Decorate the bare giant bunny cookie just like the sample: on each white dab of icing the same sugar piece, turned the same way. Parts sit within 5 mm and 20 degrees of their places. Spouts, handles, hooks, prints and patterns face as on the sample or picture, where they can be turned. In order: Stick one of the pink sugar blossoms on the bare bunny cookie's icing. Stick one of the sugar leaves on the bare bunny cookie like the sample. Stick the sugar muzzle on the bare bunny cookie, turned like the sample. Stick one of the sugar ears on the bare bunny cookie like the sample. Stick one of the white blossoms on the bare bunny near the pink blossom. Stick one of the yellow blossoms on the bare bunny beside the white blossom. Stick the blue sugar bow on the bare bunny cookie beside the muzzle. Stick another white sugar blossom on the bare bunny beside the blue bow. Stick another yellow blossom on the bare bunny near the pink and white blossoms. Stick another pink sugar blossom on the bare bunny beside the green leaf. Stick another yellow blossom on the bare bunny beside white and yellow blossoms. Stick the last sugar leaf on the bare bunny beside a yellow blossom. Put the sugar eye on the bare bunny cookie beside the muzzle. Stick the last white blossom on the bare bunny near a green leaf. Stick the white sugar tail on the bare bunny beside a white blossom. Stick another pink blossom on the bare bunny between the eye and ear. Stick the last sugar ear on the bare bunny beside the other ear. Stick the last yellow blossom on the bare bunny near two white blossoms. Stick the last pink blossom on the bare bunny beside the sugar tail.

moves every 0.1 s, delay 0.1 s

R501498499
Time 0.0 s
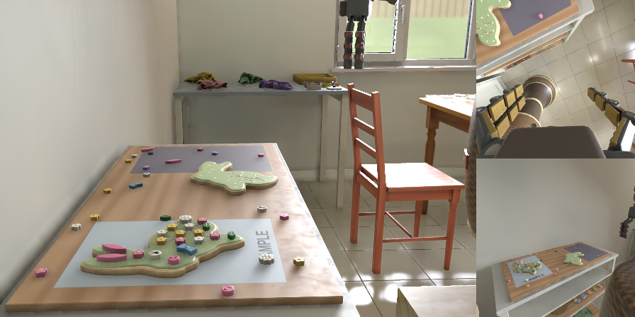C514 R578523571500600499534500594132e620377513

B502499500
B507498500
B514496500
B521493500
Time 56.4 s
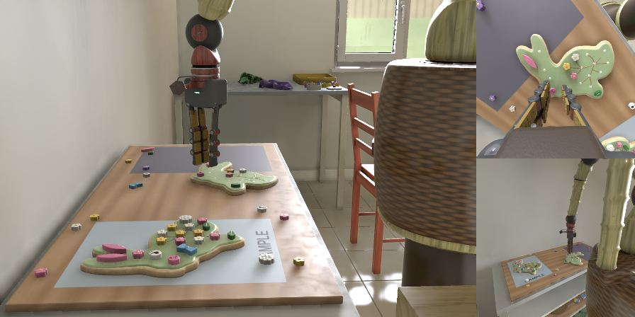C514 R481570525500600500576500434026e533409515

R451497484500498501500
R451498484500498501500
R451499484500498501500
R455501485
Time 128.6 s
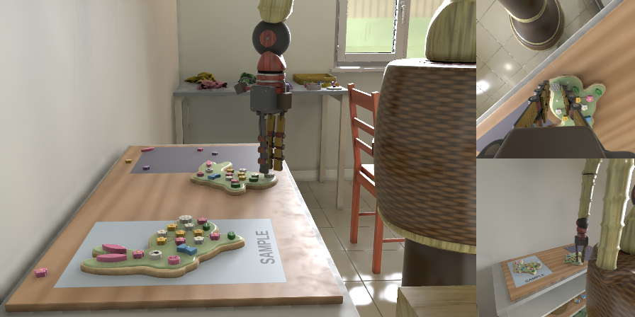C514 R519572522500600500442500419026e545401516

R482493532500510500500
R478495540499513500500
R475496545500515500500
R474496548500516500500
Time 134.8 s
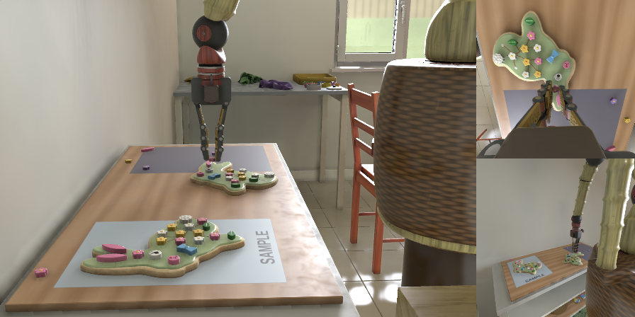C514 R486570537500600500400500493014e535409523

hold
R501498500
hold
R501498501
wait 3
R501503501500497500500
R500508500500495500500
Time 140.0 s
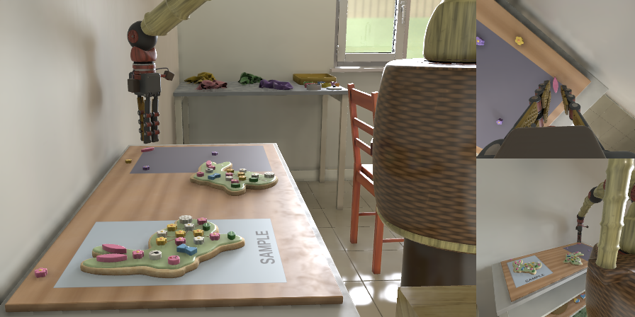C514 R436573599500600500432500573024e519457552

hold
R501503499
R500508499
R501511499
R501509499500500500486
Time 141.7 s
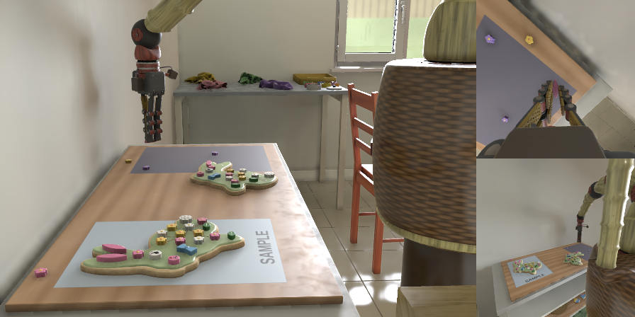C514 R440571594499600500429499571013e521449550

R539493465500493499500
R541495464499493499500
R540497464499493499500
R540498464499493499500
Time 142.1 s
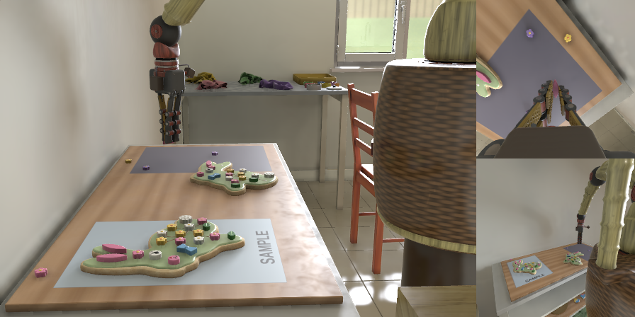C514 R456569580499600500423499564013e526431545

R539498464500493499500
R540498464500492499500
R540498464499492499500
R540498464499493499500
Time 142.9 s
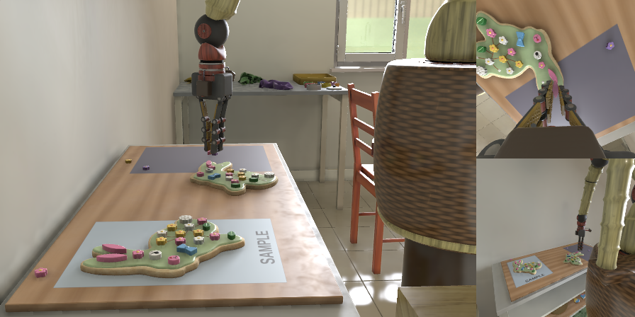C514 R487569551499600501411499546013e537410531

R514501488
R507501495499499500500
hold
hold
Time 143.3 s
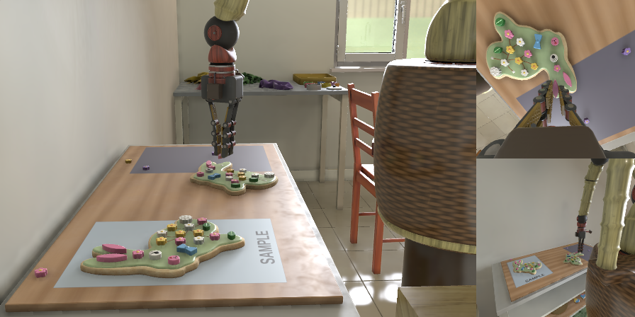C514 R492570547500600500410500544012e539408529

hold
R501498500
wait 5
R501499501
hold
hold
R501498501
hold
hold
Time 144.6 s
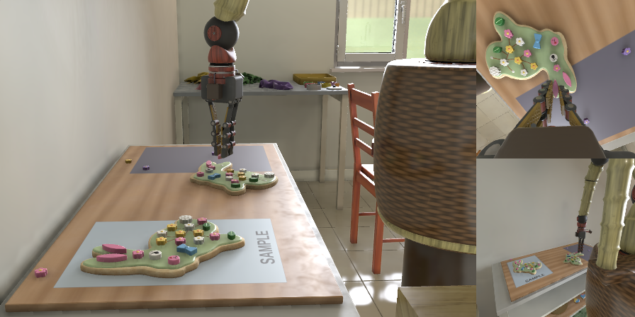C514 R492570547500600500410500544012e539408529

R501503500500502500500
R501507500500504500500
R501510500
R501509501
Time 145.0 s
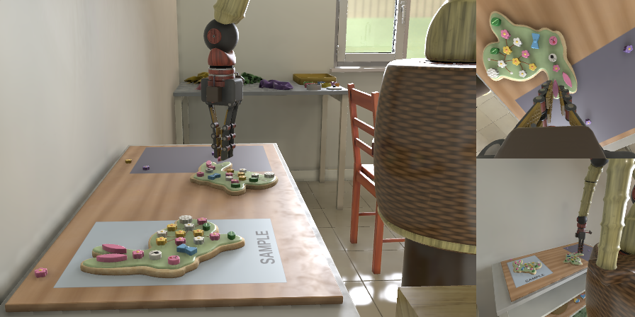C514 R491573547500600500412500547012e538410529

R502507500
R502504500500500500510
R501502500500500500505
hold
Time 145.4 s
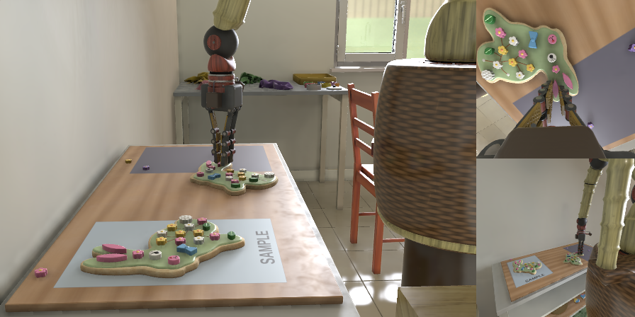C514 R492575547500600500412500547013e536412530

hold
hold
hold
hold
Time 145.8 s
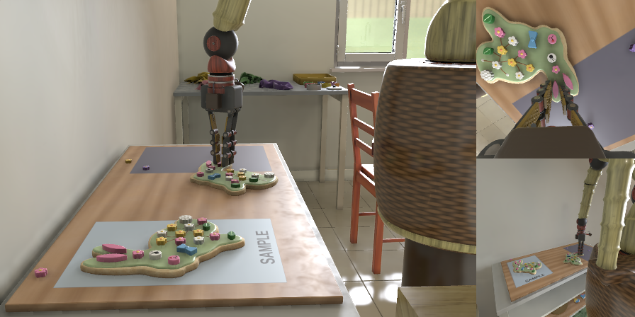C514 R492576547500600500412500547018e536413530

hold
hold
hold
R501492500
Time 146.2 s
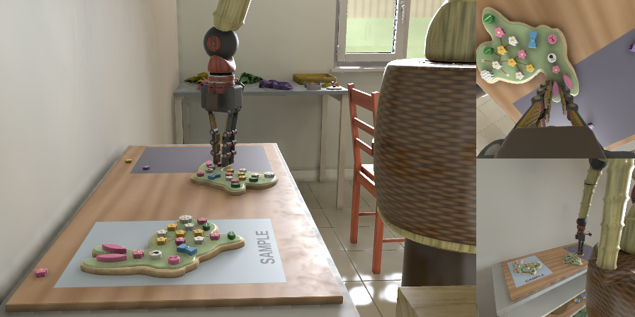C514 R492576547500600500412500547018e536413530

R500486501500500500509
R496484502
R491488504500498500500
R479491507500496500500
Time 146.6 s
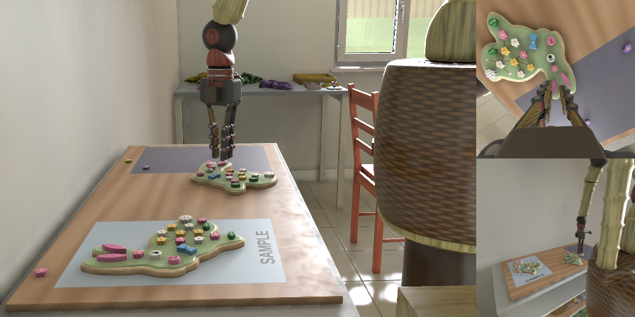C514 R491572548500600500412500547018e537410529

R467493510500494500500
R457495513500493500500
R453496515500492500500
R451496516500491501500
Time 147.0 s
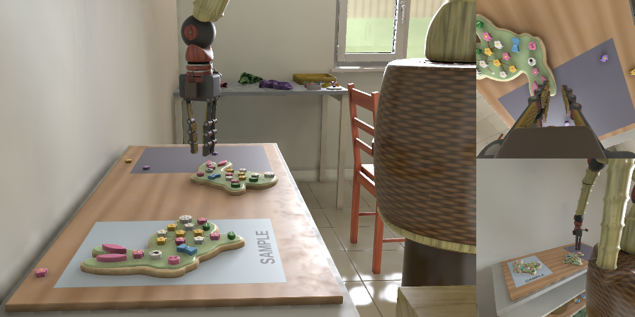C514 R476570552501600500408501539027e533413530

R451496516500491501500
R451497515501491501500
R451498515501491501500
R451499515500491501500
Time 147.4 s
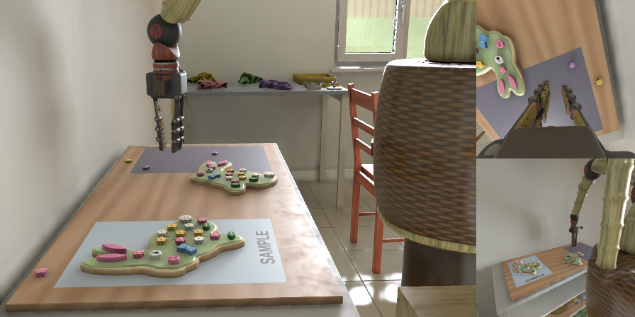C514 R457569558501600500404501528027e526423532

R451500515500492501500
R456501514500492501500
R462502512500493501500
R474504509500495502500
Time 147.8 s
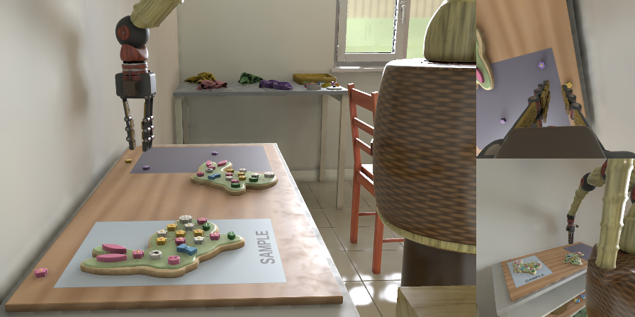C514 R435570564501600500401501515027e517438534

R484506505501497502500
R494504502
hold
R502498501
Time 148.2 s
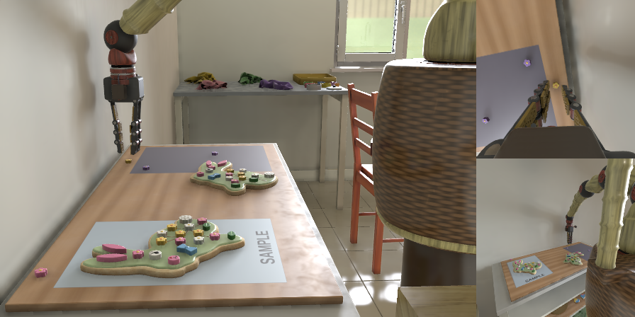C514 R428573566500600500401500511027e514448535

hold
hold
hold
R501503500
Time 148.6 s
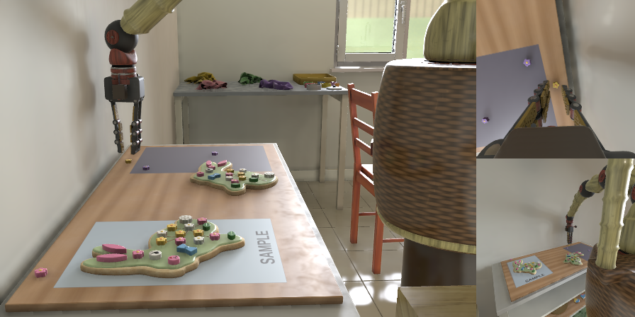C514 R429573566500600500401500511027e514448535

R501508501
R502511501
R501509501500500500485
R502507500
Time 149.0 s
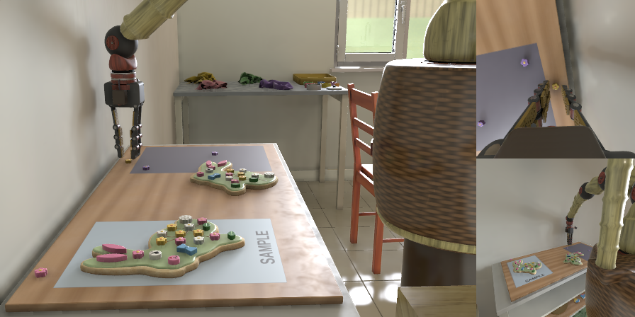C514 R428576567500600500401500511027e514451535

R502505500
R502501500
R502499500
hold
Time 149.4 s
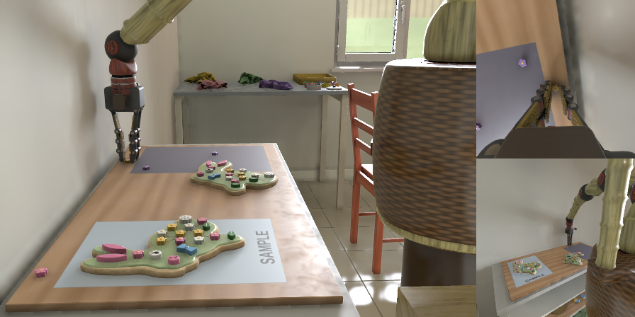C514 R428579566500600500401500511019e513453535

hold
R502490500
R503481500499499500494
R506478498500498500500
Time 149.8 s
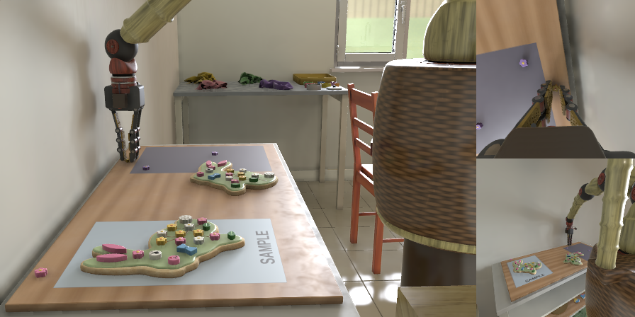C514 R428577566500600500401500511015e514453535

R513483495500497500500
R524488489500495500500
R534490484500492500500
R544493480500490500500
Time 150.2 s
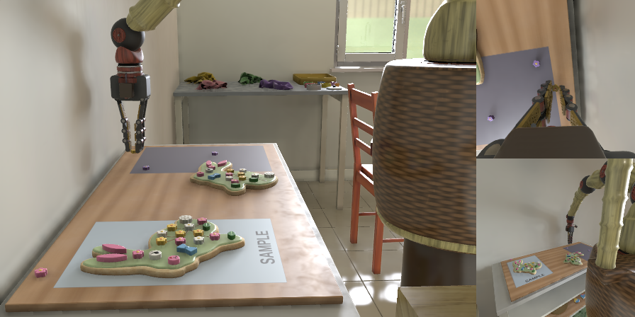C514 R433572564500600500400500507015e516442534

R549494477500489499500
R551495476499488499500
R550496476499487499500
R551498477499488499500
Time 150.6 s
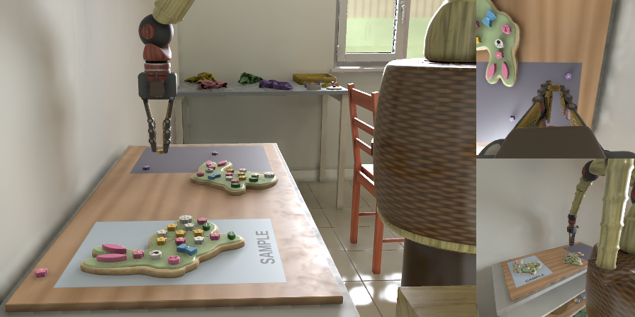C514 R454569554499600500401499489015e524425530

R551498477500488499500
R551498476500488499500
R551498476500488499500
R551499476500488499500
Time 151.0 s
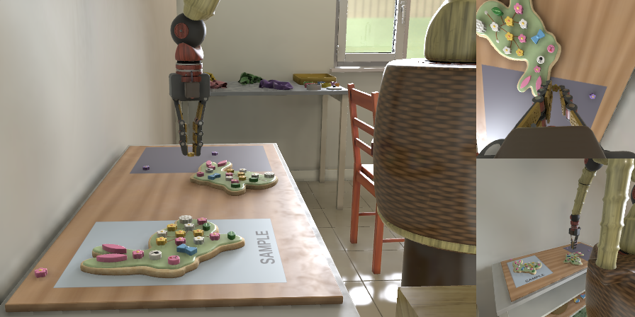C514 R475569544499600501404499472015e532414526

R551499476499488499500
R551499476499488499500
R550499477500488500500
R546500479500489500500
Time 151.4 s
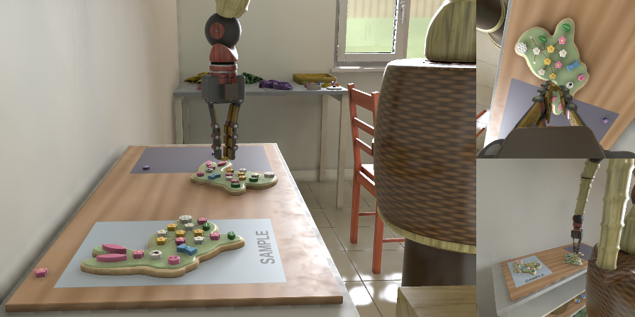C514 R495569534500600500410500456015e539406521

R540501481499490499500
R529501487499493499500
R518502493500496499500
R508501497500498500500
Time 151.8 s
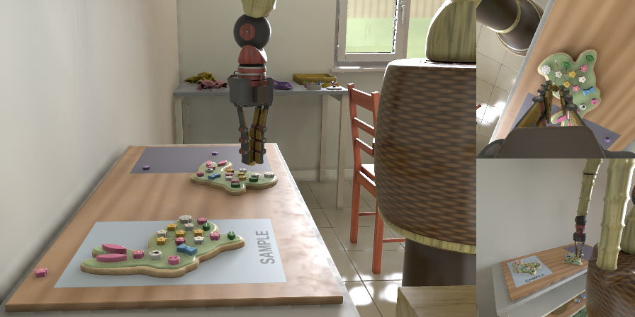C514 R510570527499600500416500445015e544402518

R504500499
hold
hold
hold
R501503501500501500500
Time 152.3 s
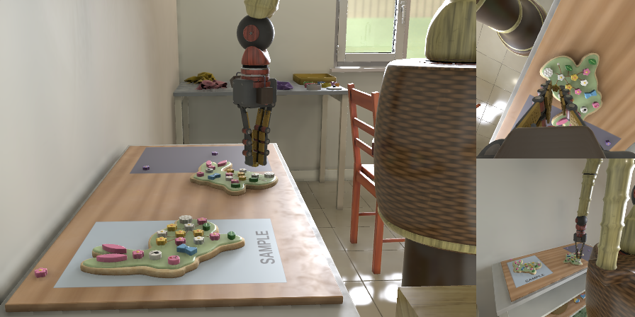C514 R511570526500600500417500444015e544402517

R501508502500502500500
R501510502
R501509502
R501507501
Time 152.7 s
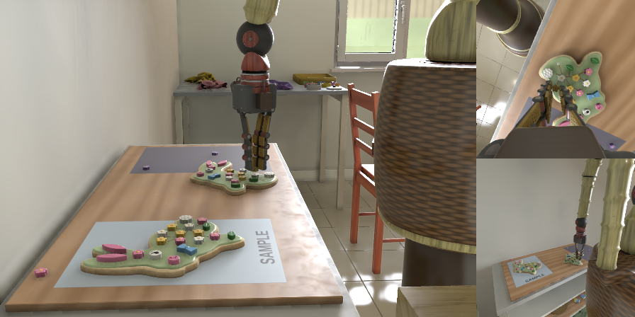C514 R511574527500600500416500446015e543404518

R501504500500500500510
R501501500500500500506
hold
hold
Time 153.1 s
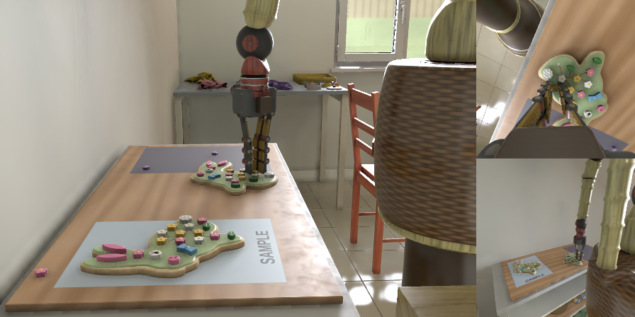C514 R511576527500600500416500446018e541406519

hold
R501498501
hold
hold
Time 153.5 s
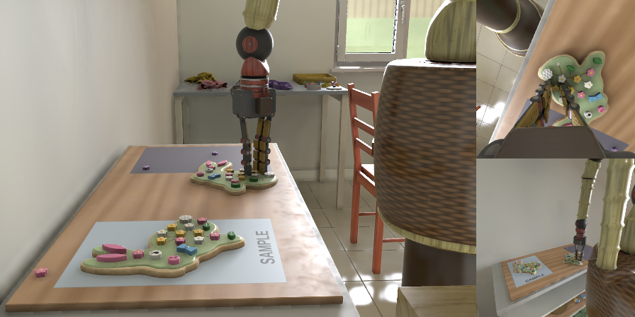C514 R511576527500600500416500446021e541407519

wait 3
R501492500
R501486500500500500505
R498485496500501501500
R494489490
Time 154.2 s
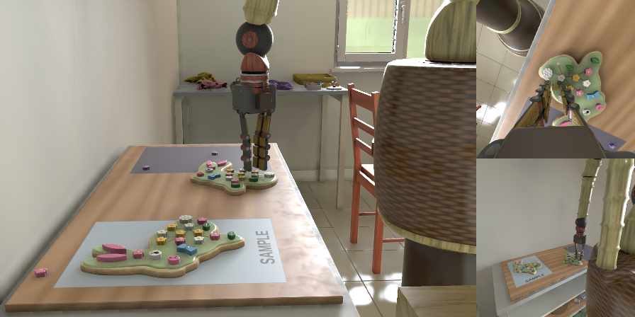C514 R511573527500600500416500446021e542404518

R487492479499503500500
R479493469499505500500
R473495460499507500500
R470495455500507501500
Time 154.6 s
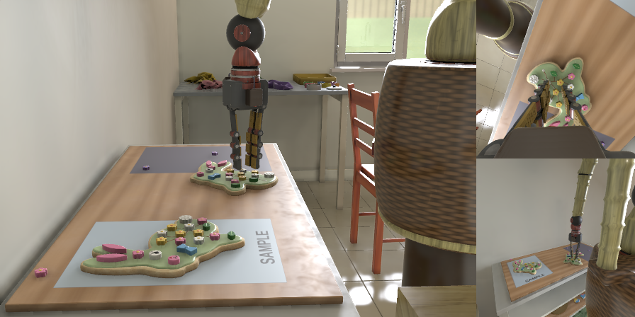C514 R505570519500600500414500449026e542403512

R469496453499508501500
R469496453499508501500
R470497454499508501500
R469497454499507502500
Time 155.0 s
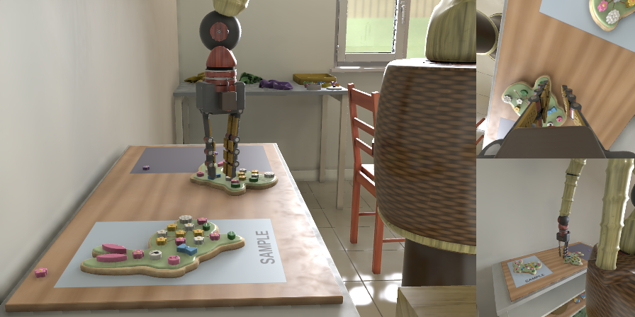C514 R491569498499600500408499460026e537405499

R469498453498507502500
R469497453498508502500
R469497453499508501500
R469498454499508501500
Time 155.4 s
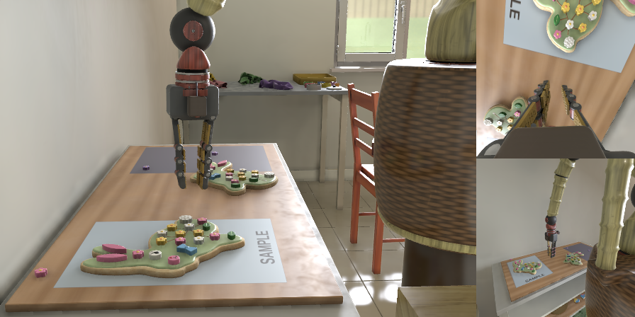C514 R478569479497600500404498471026e533408488

R469498454499507501500
R469498454499507502500
R469498453499508502500
R469498453499508501500
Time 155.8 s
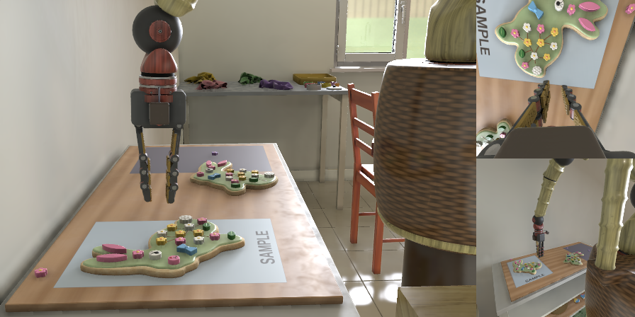C514 R464569459496600500402496481026e529414477

R469498454499507501500
R469498454499507502500
R470499454499508502500
R469498454499508502500
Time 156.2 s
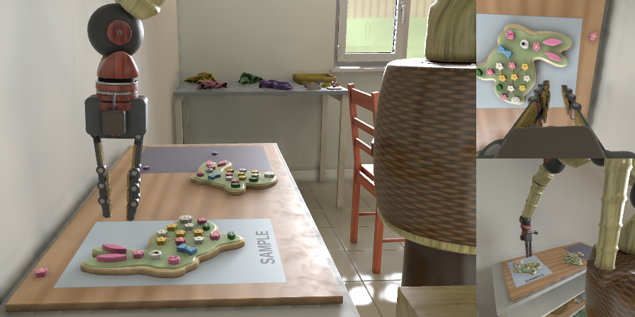C514 R452569442496600500401496490026e525423466

R469499454499508502500
R470500454499507502500
R473502458499506501500
R476502464499506501500
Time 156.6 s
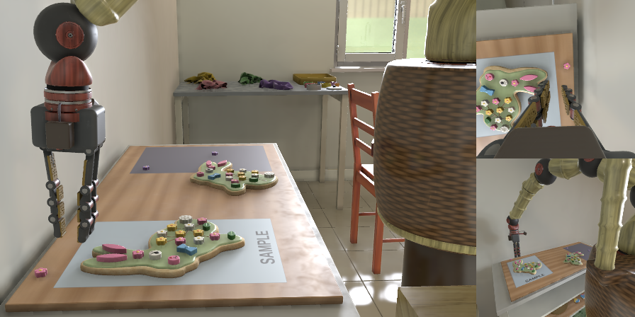C514 R438570421494600501400494503026e521436457

R484504476499504502500
R491505486499503502500
R497503495
hold
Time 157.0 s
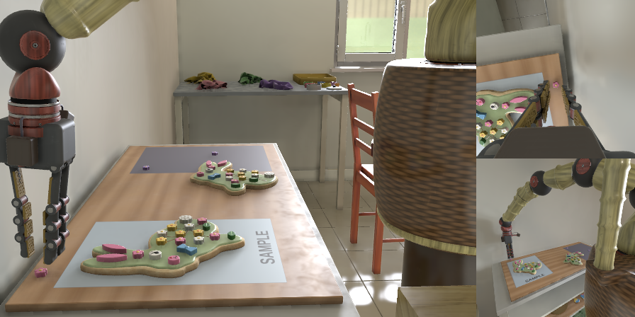C514 R431573411494600501401493508026e518449451

hold
R502498501
hold
hold
R502503502500498500500
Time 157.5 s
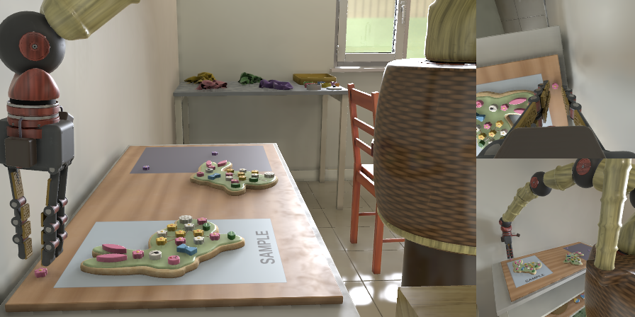C514 R431573411493600500401493508026e518450451

R502507503500496500500
R502510503500496500500
R501509502500498500486
R501507501
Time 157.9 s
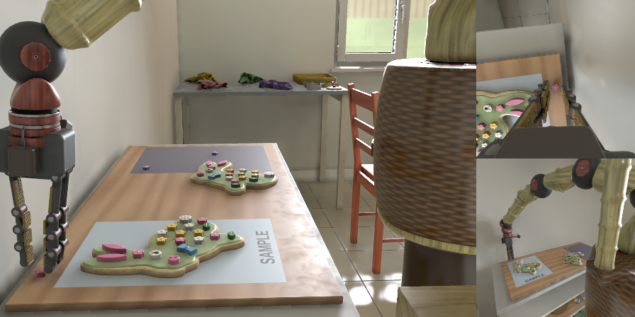C514 R431576411493600500400493504026e518452451

R502504501
R502501501
hold
hold
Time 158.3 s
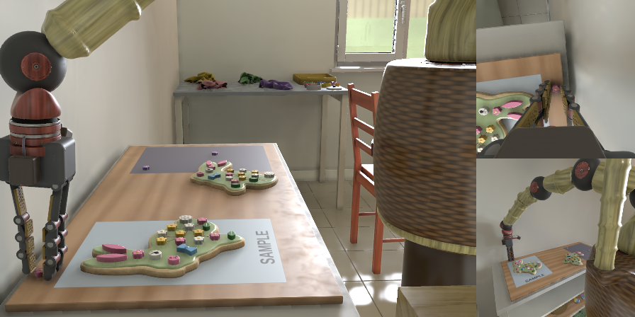C514 R431579411493600500400493504018e517454451

hold
R502498501500500501494
hold
R502498500500500500500
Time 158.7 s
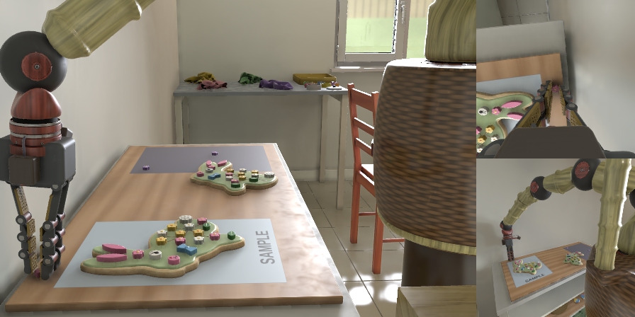C514 R431579411493600500400493504015e517454451

hold
hold
R502489501
R503481502
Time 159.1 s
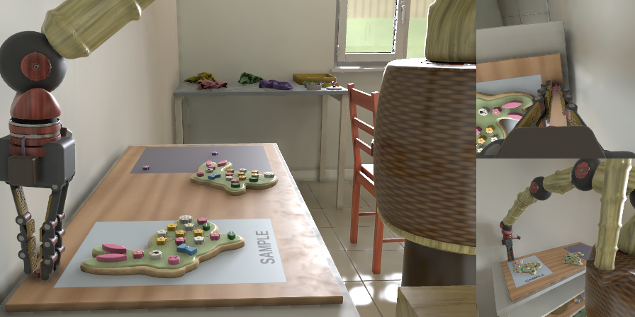C514 R431579411493600500400493504015e517455451

R505478505
R510483511500502500500
R517488520500504500500
R524490528500505500500
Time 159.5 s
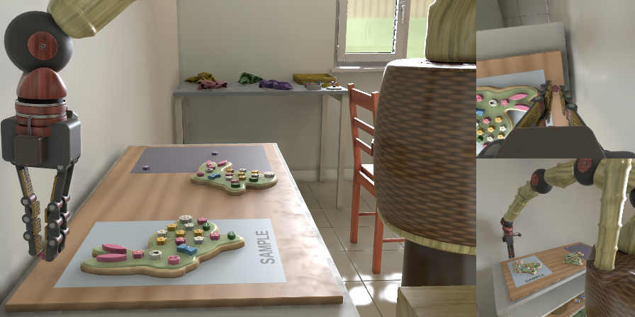C514 R433572414493600500400493506015e519447452

R531492535500506499500
R535493540500508499500
R537495542500508500500
R536496542501508500500
